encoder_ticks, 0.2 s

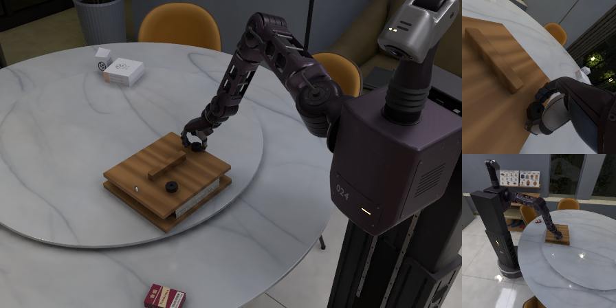R joints 59 110 -131 91 -19 -19 155, 106 -630 89, 0 0 -100, 45 -89 0, 44, tips 12 11 104, 20 68 106, 5 68 105, -8 33 55, -18 33 48. Torso joints 755. Base. Camera 690 395 1020, -45 -63 -63, -83 56 2
2719,3294,553,3086,1827,1828,3816,44,12,11,104,20,68,106,5,68,105,-8,33,55,-18,33,48,755,0,0,2048

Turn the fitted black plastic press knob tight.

3010,3417,465,3003,1509,2051,3757,44,12,11,104,20,68,105,5,67,105,-8,33,56,-17,33,49,755,0,0,2048
